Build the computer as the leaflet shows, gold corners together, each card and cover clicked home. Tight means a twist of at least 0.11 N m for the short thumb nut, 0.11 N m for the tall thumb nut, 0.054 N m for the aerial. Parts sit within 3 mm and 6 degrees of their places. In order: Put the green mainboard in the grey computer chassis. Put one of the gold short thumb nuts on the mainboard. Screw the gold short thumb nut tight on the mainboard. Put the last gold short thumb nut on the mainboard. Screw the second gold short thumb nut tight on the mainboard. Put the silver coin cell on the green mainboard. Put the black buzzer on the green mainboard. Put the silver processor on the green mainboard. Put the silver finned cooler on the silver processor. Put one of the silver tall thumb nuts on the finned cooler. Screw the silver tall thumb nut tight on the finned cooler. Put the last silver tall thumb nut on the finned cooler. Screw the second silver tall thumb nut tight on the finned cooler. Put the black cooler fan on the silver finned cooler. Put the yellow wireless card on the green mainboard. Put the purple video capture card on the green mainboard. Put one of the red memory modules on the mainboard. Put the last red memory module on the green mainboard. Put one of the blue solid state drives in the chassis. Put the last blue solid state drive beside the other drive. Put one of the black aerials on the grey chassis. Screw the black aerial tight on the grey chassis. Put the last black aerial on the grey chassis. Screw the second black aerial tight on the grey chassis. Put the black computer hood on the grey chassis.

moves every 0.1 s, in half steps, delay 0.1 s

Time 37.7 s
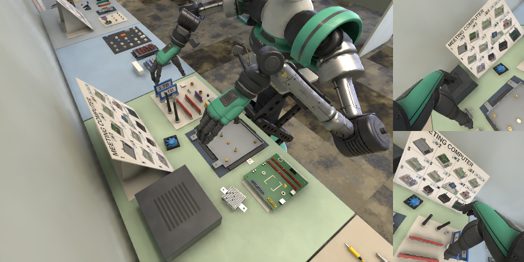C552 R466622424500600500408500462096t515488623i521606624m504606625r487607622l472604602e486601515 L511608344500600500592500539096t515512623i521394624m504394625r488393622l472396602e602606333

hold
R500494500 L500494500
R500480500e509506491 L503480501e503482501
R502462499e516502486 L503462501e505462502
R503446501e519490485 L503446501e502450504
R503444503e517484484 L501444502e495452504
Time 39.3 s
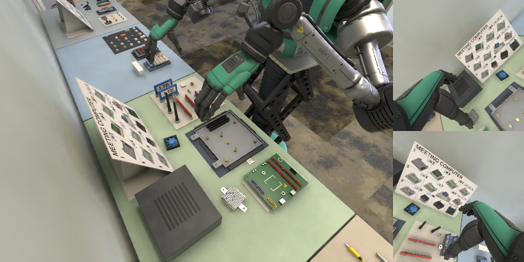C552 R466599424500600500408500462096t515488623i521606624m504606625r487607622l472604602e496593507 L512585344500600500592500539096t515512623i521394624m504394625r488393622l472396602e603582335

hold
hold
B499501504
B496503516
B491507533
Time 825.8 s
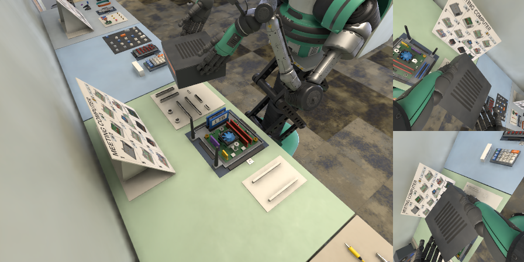C552 R496588449501534406435571525029t556604574i527643597m504653602r482645597l460623585e524589564 L505589425446534577539428558030t555396574i527356597m504346602r482356597l460377585e590623390

R517550475488520499500r501492508 L474550510511536504500m500516514
R516550473487520500500i501495506r501493508l499499501 L472554511511538504500
R513550472487520500500m501489511 L474554514511538504500r501507508
R511548471488520499500r501493508e507562466 L473552517511538504500
R511548471487518500500r501491509e522602448 L473552517510536502500r501506507
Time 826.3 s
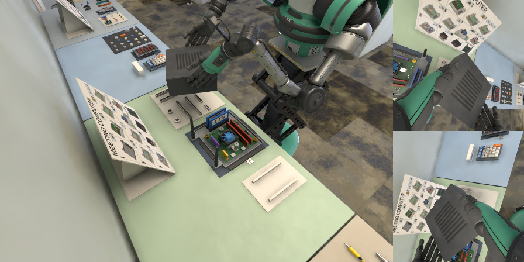C552 R496602448478535409442571541030t556604574i527645596m504655601r482646596l460624584e524595560 L499603423467534588552429547029t555396574i527357597m504347602r482356598l460377585e592625391

R508548470487520501500m501489511r501492509l500498502e537622441 L473554519512536501500i500508507r501506506
R505550472487522501500e547618439 L474554521512538501500
R502548471486522502500m501488512r501493507l500498502e555604442 L474552521512538501500m500516515
R502548471486522502500m501487513r501491509l500498503e561592446 L472554521512538501500
R499548470486522502500l500498503e565582446 L473552523511538499500i499507507m500516515
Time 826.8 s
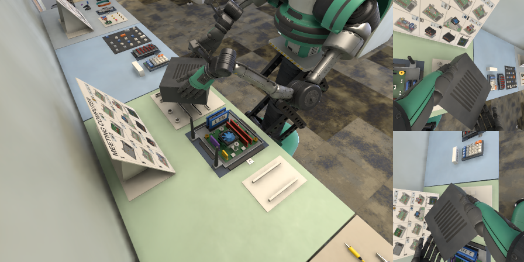C552 R496616445457535417454570554031t556604574i527645595m504655600r482646596l460623584e531620545 L492617421490534593562429533029t555396574i527357596m504346601r482355597l460377585e589623392

R497548469486522502500i500493508m501486513r501491509e569572449 L475552522511536499500m500516515
R495548469486522504500r501490509l500499502e572564451 L477552526511536499500
R494542472487518506500m501486513l500498502e569552458 L481548526513534499500i500507508e457464517
R495534476487510506500m501486514l500497503e555536475 L490540527512526497500l501500501e468470512
R494524478487502506500l501496504e536524492 L498530525510518498500r501507508e482484508
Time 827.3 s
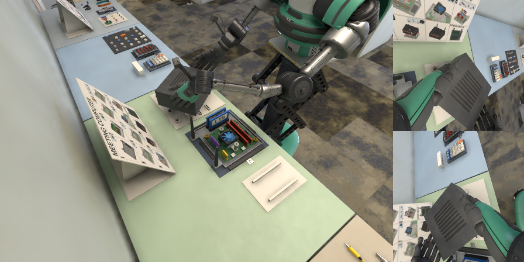C552 R495629443439535429468571563030t556604574i527645596m504654601r482645597l460622587e547636531 L485630420512534593568429517030t555396574i527356596m504346601r482354596l460377584e579615394

R494516483m501486514l500500499e524514504 L505522526i500508509
R493516485r501492508e519512509 L510524526m500517516r501508509l500503503
R493514484487494506500r501492508l500501497 L510524526l500504503
R493512484l500501497 L510522526i499507508l500503502
R494504483i501493507r501492509l500501497 Li499507507l500501500
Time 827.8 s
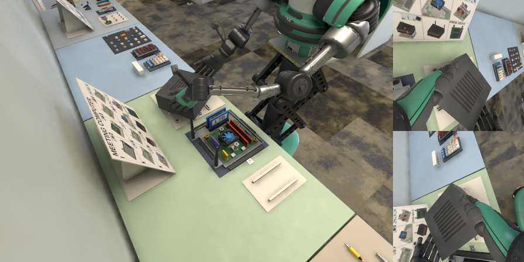C552 R495636442437535431470571564030t556604574i527644596m504654602r482644598l460621588e553640529 L484636420514535593570430516029t555396574i527357597m504347602r483355597l461378585e578614395

Rl500501497 Li499507508l500501501
Rm500486513r501491509l500501497 Li499507507
Ri500491508r501492508l500501496
R494494487m500485513l500502495 L508502523
R499492498e525512517 L504500509i499507506l500501502
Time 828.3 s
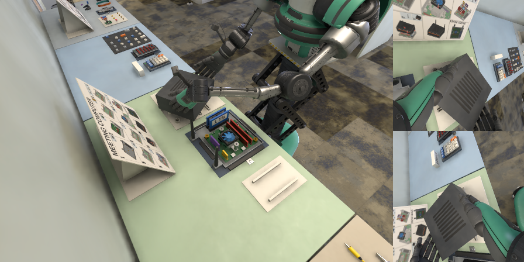C552 R495637442436535431470571564029t556604574i527644596m505653602r483644598l460622586e554640529 L484637420513535593570430516029t555396574i527357598m505347602r483355597l460377585e578614395

R505490511488490508500i500490509m500486512l500500501e541520523 L499496498r501507507
R509490520488490508500i500491508m500486512l500499502e547522527 L497494488l499500500
R509486524492490506500l500498503e542518525 L497488484i500505504m500514511r501505505l500499499
R506470522i500497503m500491507r500499501l500500501e521508512 L498472486i500501500m500509507l500499499
R503452512i500501500r499506494e497500499 L498454492i501496496r499495495
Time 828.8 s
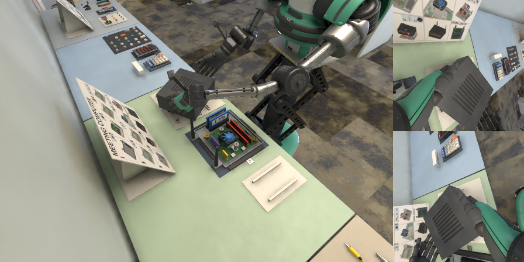C552 R498634447439532427466573560019t556604574i527634605m504643611r483637606l460622586e562644532 L483636416517531593569428512020t555396574i526364604m503357612r483362605l460377585e575609395

R502440505i500506495m501497503r499507492l500501500e484494483 L501440497i500494495m501501501r499494493
R499434503i500507494m501499501r499506493e478490475 L503432501m501499499r499494493
R497434503i500506495m501503498e474488472 L505436502i500497497m501497498
R494444507498496501500i500504496m500509492 L508446503500496500500i500498498m500492493
R489464509498486501500m500510491 L513464505500484500500m500491491
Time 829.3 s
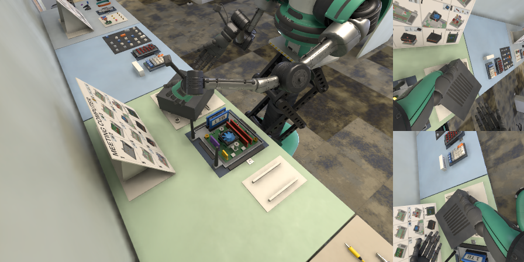C552 R498619448440530426464573558023t556604574i527642599m505642612r482644597l460623585e558642528 L483620416518530594569428510024t555396574i526358598m504356611r482356598l460377585e573604394

R484482514500474500500m500508493 L520482506502474499500m500492492
R482492517501466502500i500501499m500505495 L527494510502468499500m500495495
R478496519501464502500 L530496513502466499500
R478498519500464500500e489492547 L531498514502464499500
R475498518500464500500 L529498515502464499500
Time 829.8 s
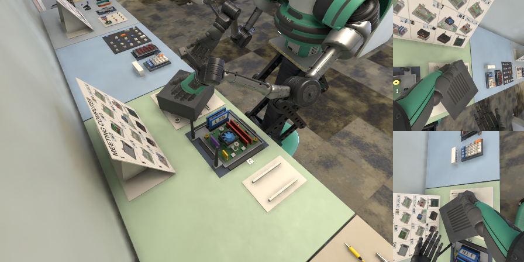C552 R494615451461529413450573547029t556604574i527643597m505653602r482644597l460623585e555641534 L488617418493530595563428528029t555396574i526357597m504346602r482356598l460377585e584616389

R474498516500464500500 L528498518503464501500
R474500514500464500500 L526498519503466501500
R475500512500464500500 L524498520502466499500
R475500512500464500500e475480527 L523498522502464499500
R474500510500462500500e468474530 L522500523500464500500
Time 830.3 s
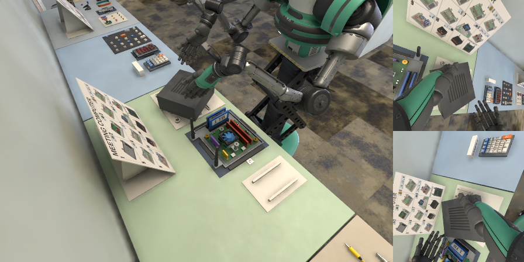C552 R488615454491529405438573528029t556604574i527643597m505653602r482644597l460623585e552638542 L494616422462529588551428546029t555396574i526357597m504346602r482356598l460377585e597627389

R471500509501464502500e466472522 L520500524500464500500
R470500507500464500500 L516500526502464499500
R472500502502464499500 L515500528502464499500
R471500500502464499500 L515502528502466499500
R471502500501464502500 L512502527501466502500
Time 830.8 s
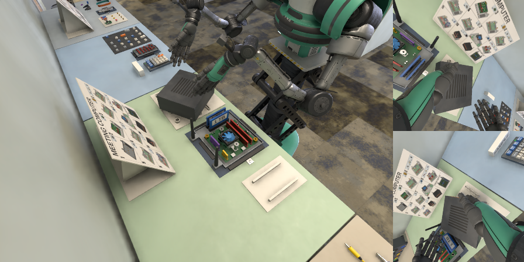C552 R482615456523530407432573506029t556604574i527643597m505653602r482644597l460623585e543632546 L497616428436529571533428560029t555396574i526357597m504346602r482356597l460377585e604634393

R473502499500464500500 L509502529501464502500
R474504496500464500500 L508502532502464499500
R473504493500464500500 L505502531502464499500
R473504493501464502500 L504504529500464500500e479506536
R472504491501466502500 L503504530500464500500e475504538
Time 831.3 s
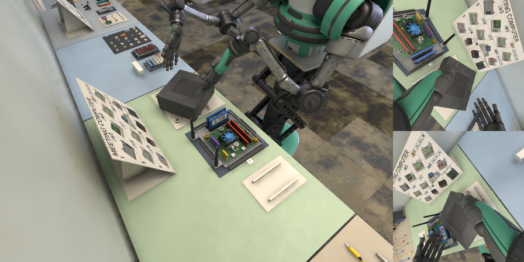C552 R476616455552529420434573483029t556604574i527643597m505653602r482644597l460623585e534624541 L499617435416529546512427567029t555396574i526357597m504346602r482356597l460377585e602638402

R473504490501466502500 L503504530502464499500e473502543
R475504489502464499500 L501504530502464499500e472500548
R479504492502468499500 L502502528500468500500e473498543
R487502495500482500500 L501500517500480500500
hold
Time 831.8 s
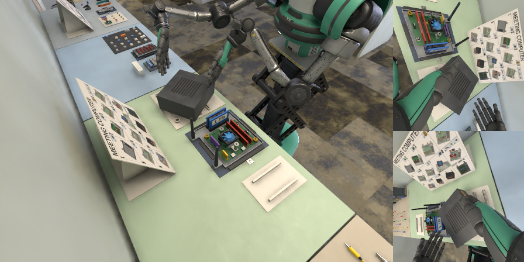C552 R471617454574529439442573464029t556604574i527643597m505653602r482644597l460623585e524610530 L499618441406529519491427568029t555396574i526357597m504346602r482356597l460377585e596638413

L500500500
hold
hold
R506518499501504502500 L504516494500502500500
R513534500500506504500 L506534489500504500500
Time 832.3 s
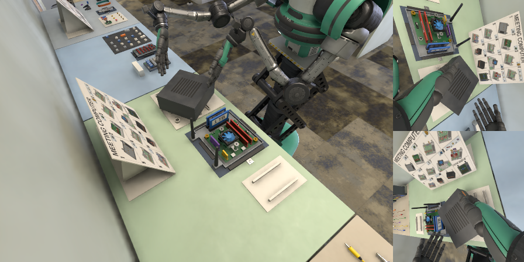C552 R470617454574529439442573464029t556604574i527643597m505653602r482644597l460623585e523608529 L499619441406529518491427568029t555396574i526357597m504346602r482356597l460377585e595638414

R515546500499506503500 L507544486502506499500
R513546499499506503500 L505548487
R508550498 L503550492e533510485
R504548500 L499550498e527508488
R505540498 L495542502
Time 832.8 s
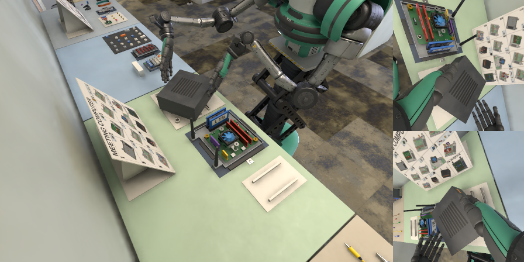C552 R473629454570531436438571467029t556604574i527643597m505653602r482644597l460623585e528617532 L500631439407529521492426567029t555396574i526357597m504346602r482356597l460377585e604642411

R508530494 L492532506
R513518494 L488518508
R515506493 L486508508
R515500493 L486500508
R514500492 L485500507
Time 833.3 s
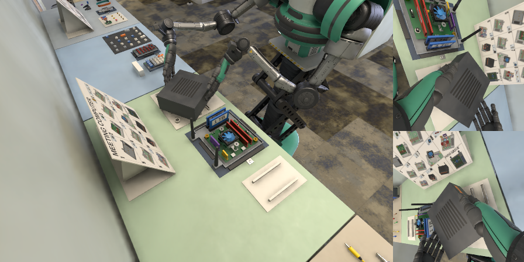C552 R476635452570531436438571467029t556604574i527643597m505653602r482644597l460623585e530620533 L497637440407529521492426567029t555396574i526357597m504346602r482356597l460377585e605642412

R516500491 L485498507
R518500492r500500501 L484498509m500501501r500501501
R516500493i500498502l500497503 L488498508r500501502
Rm499498503l500497503 Li500503503r500501502
Ri500497504l500498502 Li500503504m499504505r500502503
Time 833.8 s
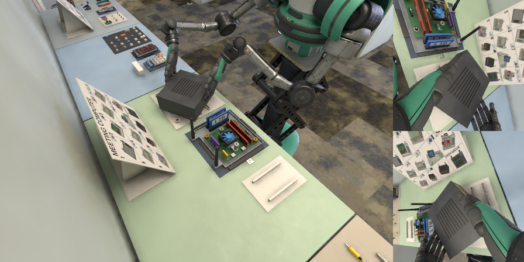C552 R478635451569533435436570468032t556604574i527646593m505656598r482648594l460624585e532622534 L495637441407531520490427568032t555396574i527354593m505343598r482352594l460376584e602642414

Rm499497505r501496505l500499500 Lm499505506r500504505
Rm500495506 Ll500502502
Ri500495506m500496506r501495505 L494498505i500505506m499506507r500505506
Ri500495506r501495506l499500500 Lm499507508
R514500492i500494507m499495506 L490498507i500505506m499507508r500505506
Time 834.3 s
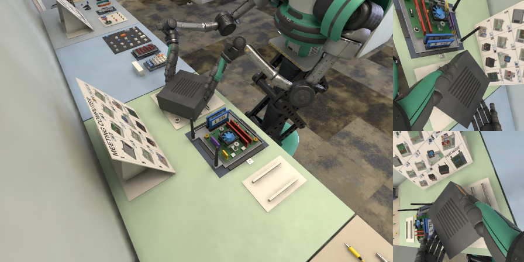C552 R478635451568533435436570469032t556604574i527646594m504656599r482647595l460623584e532622534 L495637441407532519489428568032t555396574i527355594m505344599r483353595l460377585e602641414

R517500490i500494507r501495506 L486496508i500505506m499507508
R517500490i500493508r501494507l500498502 L486496508i500506506m499508508r499505506
R517500490497494493500r501493507l500498502 Lm499508509
Ri500492509m500493508r501493508l500498502 Li500506507m499509509r500506506l500502502
Rr501493508l500498503 Lr500506506
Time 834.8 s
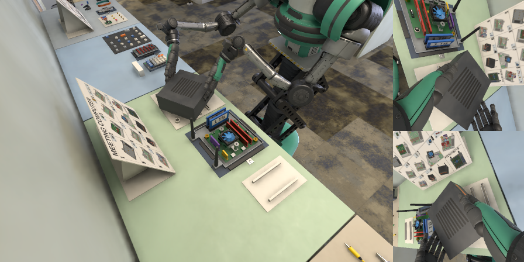C552 R478635451568534435435570470032t556604574i527646594m504656598r482647595l460624583e532623534 L494638441407533518488428569031t555396574i527355595m505345600r482353596l460377584e601641414

Ri500491510m500492509r501492508 Li500506507m499509510
Ri500491510m500491509r501492509l501498503 Li500507507l500502503
Ri500490510m500491510r501492509l501498503 L489492509r500506506
R517488488i500490510m500490510 L489480509i500507508m499510510
R518476487496494491500r501492508 L489470509505508511500i500507508r500506507l500502502e496496491
R524474489494502492500r501492508 L489468505505518511500m500510511l500501501
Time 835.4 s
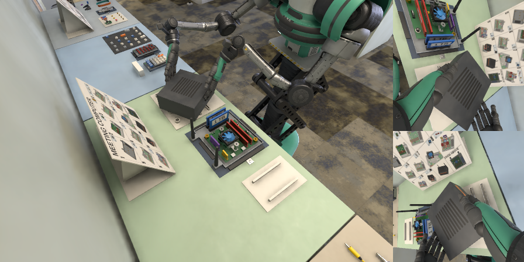C552 R477634451567535435435570470030t556604574i527644596m504654601r482646597l460623586e532622534 L495637441408534518487428569031t555396574i526355595m504345600r482354596l460377585e600641415

R531484490494512492500i500491509m500491509l500499501 L490478498505528511500i501508509r500507507
R533494491493520490500m500491510 L490486493505534511500m500511511l501501502
R534498489493522490500i500491509m500490510 L490492493505536511500m500510511r501507507
R534500487493522490500 L489492496504536509500i501509509r501507508l501501501
R533500485492520493500 L488492497506536508500m500511511r501507508
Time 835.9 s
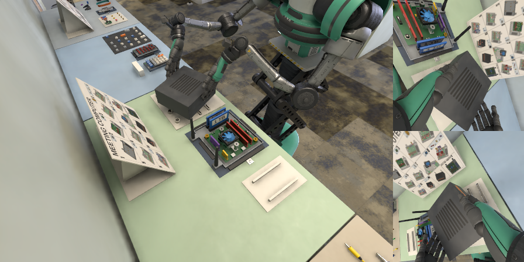C552 R479631452554535424430569483029t556604574i527643597m504654601r482645597l460622586e537627540 L495634438412533534499428569030t555396574i526355596m504346601r482355596l460377585e602640407

R533502485492520493500 L488492497506538508500e517488455
R534500482491520491500l500499500 L488492499507538510500e517486455
R535500480491522491500l501500500 L488492499507538510500
R532500479490522492500i500492509 L487492500509538509500
R531500477490520493500l500499501 L486492502508538507500r501506506
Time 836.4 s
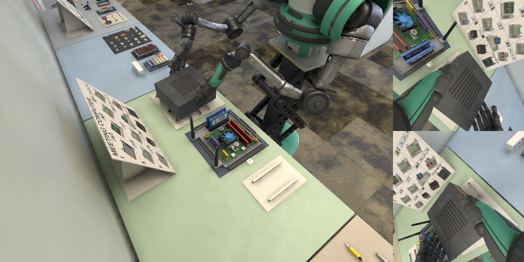C552 R482631451532535412428569502029t556604574i527643597m504653602r482645597l460622585e545633544 L494634434424534555517428567029t555396574i527357597m504347602r482356598l460379587e606636396

R530498475490520493500m499490510r501493508l500499500 L486492504508538507500m500510509l500500498
R530498473490520493500i500493508l499500500 L486494504508538507500l500499498
R529500471489520494500 L486494504508538507500i501507507l500499497
R527498472489522494500i500492508 L486494504508538507500m500510510r501505506l500498496
R526498470489522494500m500490511 L485492505510538507500m500511510l500498495
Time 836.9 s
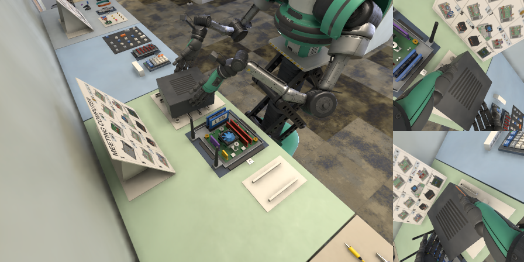C552 R485631450508535407430569520030t556604574i527644597m504654601r482645597l460623585e552638545 L493634430441534573534428560029t555396574i527357597m504347602r482356598l460379587e605632389

R523498469489520496500i500492508e522516481 L485492507510536507500m500511511r501505506l500497494
R522498470489520496500i500493507e521514479 L486494508509536505500r501506506l500497494
R519498469488522497500m500491510e523514474 L487496510508538503500l500500501
R518498468488522499500m500490510r501493507 L487494510508538503500m500511511r501506506
R518496468488522499500i500492508m500489511 L487496510510538502500l500502503
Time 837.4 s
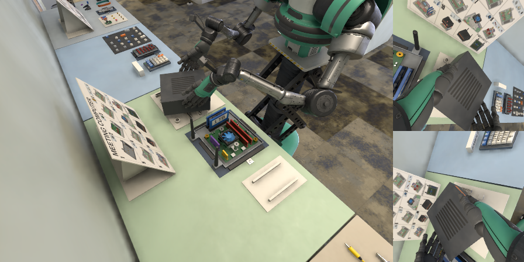C552 R488631447483534408438570537030t556604574i527643597m504654602r482645598l460623585e557642540 L490633427462534586548428550030t555396574i527356597m504346601r482355597l460375581e601627386

R515496467488522499500m500488512 L485496511510538502500l500501502
R513496466488522499500m500490510r502493506e507504473 L486496513510538502500i501508508
R511496466489520501500e494498483 L486496513510538502500
R509496467490520502500i500493507e498498477 L485496516509538500500m500511512l500501500
R507498466490522502500m500490509e508502465 L485496516509538500500l500499499
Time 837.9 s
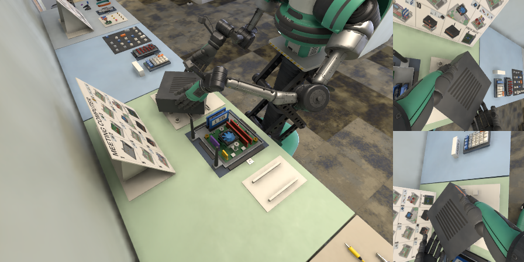C552 R490632444460534415450570551029t556604574i527643597m504654602r483644598l460623585e559643533 L487633423486534593560428535030t555396574i527356596m504346601r482355597l460377585e591621386

R506496464488522503500m500491508r501494506e512502459 L487498515509538500500r501506506
R504498465488520503500m500490509r501495506e510502460 L490500516509538500500l500501500
R503502468490516502500 L490504518508532498500m500512512
R501508473490510502500m499489511r501494507 L494510520508526498500l500501501
R497512479489504505500r501493507 L501516522508518498500r501506507
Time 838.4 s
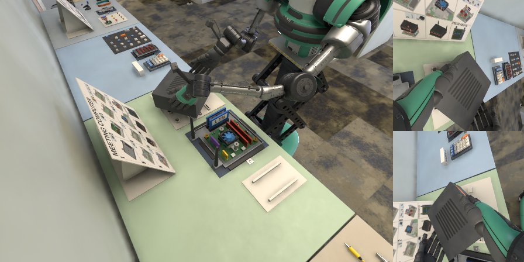C552 R491633440440534427464570562030t556604574i527644596m504654601r482645597l460623585e561643522 L483634421510534594567428519030t555396574i527357597m505346602r483355597l460377585e579611391

R497514484 L506516523m500512511
R497508484m500489511 L510510522
Li500507508
Rr501493508
Rm500489512 Lr500507506
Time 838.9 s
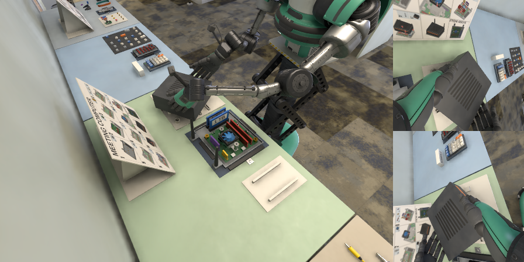C552 R491636439436534430468570563029t556604574i527644597m504654601r482645597l460623585e563644521 L482637421514535593568428517029t555396574i527357597m505347602r483355597l460377585e577610393

R499496487i500492508 L507498521
R504494498 L502498510
R507494510491492504500m500490510r501494507 L497498497r500506507
R509494520m500489510r502494506 L492496486
R512494525i500495504m500490509 L489494481i500503503m500508507
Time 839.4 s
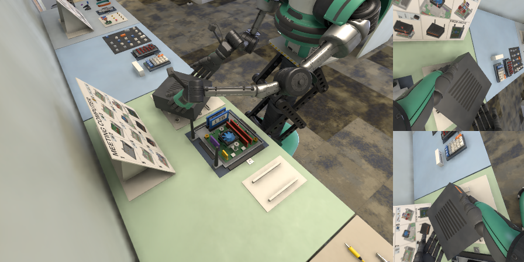C552 R492636441437533429467571562026t556604574i527640600m504650606r482642602l460623585e564644523 L481637420515533593568428515026t555396574i527360601m504350605r482358600l460377585e575608394

R510478522i500499500r501499500e501502526 L493478484i501500500m500507506r500499499
R508462514i500505495m500497503r499505495e490498507 L496460486i500496496m500503502r500495495
R505444506i500508493m500509492r498507493e482492489 L498444492502502499500i500495495m500493494r500494494
R503438501m500511489r499506494e478490475 L501436497i499495495m500491491
R498434501m500509490 L503434501i500497496m500491492
